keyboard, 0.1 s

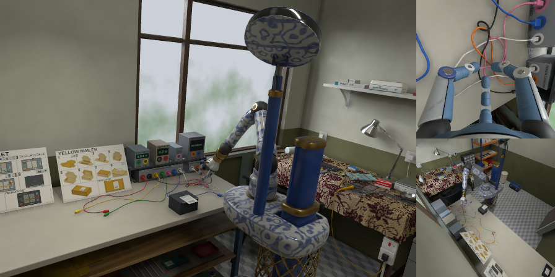R 37 746 1848, -47 85 24, 2 -26 97, 25, tips 0 -21 146, 17 10 146, -18 11 147. Base. Camera 818, 2 26 97, 100 -9 0

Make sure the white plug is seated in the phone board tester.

> a4 w3 e1 j1 x1 middle 2 -1 0
